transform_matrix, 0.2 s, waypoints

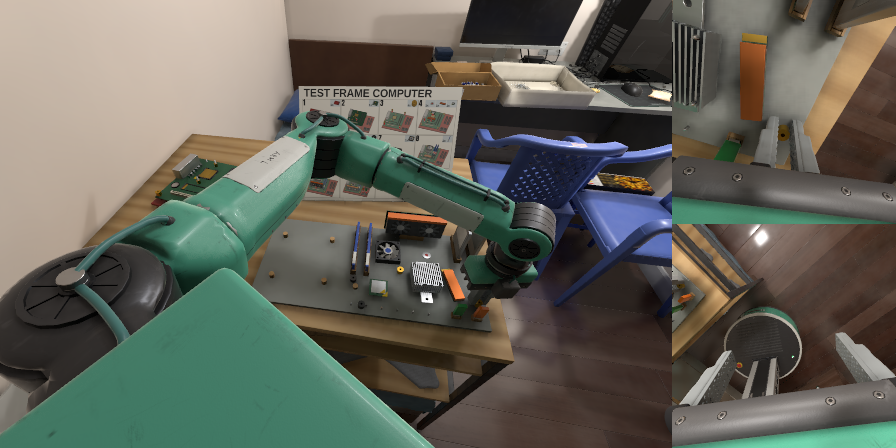R 442 -237 283, 0 0 -100, 0 -100 0, 110. L 534 16 26, -1 0 -100, 67 -74 -1, 14. Base. Head 40 47. Camera 116 50 576, 52 44 -73, 64 -77 0
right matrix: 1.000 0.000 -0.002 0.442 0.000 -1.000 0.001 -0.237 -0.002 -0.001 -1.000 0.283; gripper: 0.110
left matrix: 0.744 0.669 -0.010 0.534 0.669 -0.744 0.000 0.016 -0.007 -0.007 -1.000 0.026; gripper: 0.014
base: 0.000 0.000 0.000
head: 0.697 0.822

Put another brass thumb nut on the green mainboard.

right matrix: 1.000 0.000 -0.001 0.442 0.000 -1.000 0.000 -0.237 -0.001 0.000 -1.000 0.283
left matrix: 0.744 0.668 -0.008 0.535 0.668 -0.744 -0.001 0.016 -0.007 -0.005 -1.000 0.036; gripper: 0.000
